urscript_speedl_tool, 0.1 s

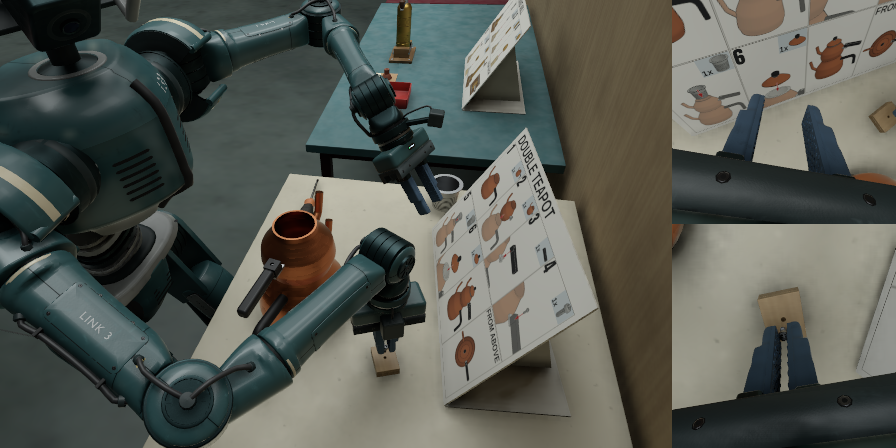R 47 649 434, 1 100 0, 99 -1 17, 8. L 140 517 641, 46 81 -36, -62 0 -79, 35. Base. Camera 706, -4 66 75, 100 5 0

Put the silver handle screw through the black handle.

speedl(in_tool([0.013, -0.010, -0.101, -0.02, 0.00, -0.65]), a=5) # right
rq_move(254) # right
speedl(in_tool([0.000, 0.000, 0.000, 0.00, 0.00, 0.00]), a=5) # left
rq_move(174) # left
set_base([0.000, 0.000, 0.00])
